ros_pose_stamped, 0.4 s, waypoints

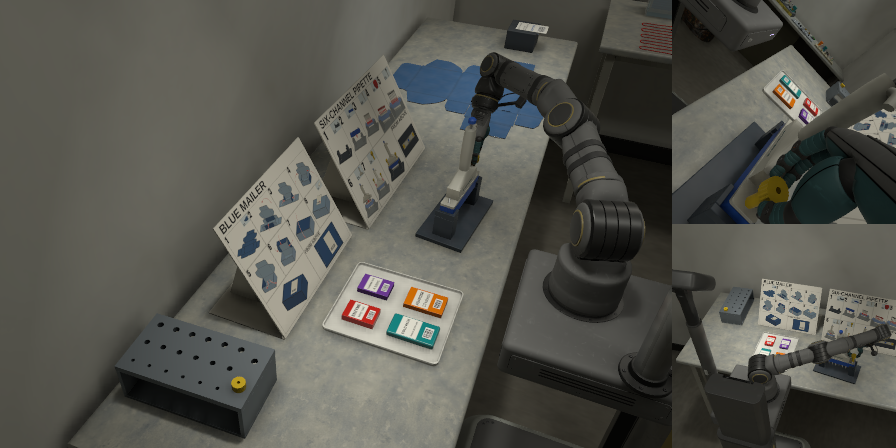R 362 -368 150, 0 0 -100, 11 99 0, 20, tips 13 23 104, 20 56 105, 5 56 105. Base. Camera 172 975 991, 30 -72 -63, -92 -39 2
pose: {position: {x: 0.3618, y: -0.3676, z: 0.1505}, orientation: {x: 0.057, y: 0.998, z: -0.001, w: 0.000}}
gripper: {position: 0.0204}
thumb: {thumb_x: 0.0129, thumb_y: 0.0226, thumb_z: 0.1042}
index: {index_x: 0.0198, index_y: 0.0556, index_z: 0.1051}
middle: {middle_x: 0.0053, middle_y: 0.0555, middle_z: 0.1051}
base: {forward: 0.0000, left: 0.0000, turn_left: 0.000}

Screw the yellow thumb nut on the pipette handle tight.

pose: {position: {x: 0.3622, y: -0.3681, z: 0.1504}, orientation: {x: 0.403, y: 0.915, z: -0.002, w: 0.000}}
gripper: {position: 0.0011}
thumb: {thumb_x: 0.0149, thumb_y: 0.0456, thumb_z: 0.0962}
index: {index_x: 0.0182, index_y: 0.0434, index_z: 0.1016}
middle: {middle_x: 0.0043, middle_y: 0.0434, middle_z: 0.1004}
base: {forward: 0.0001, left: 0.0002, turn_left: 0.000}
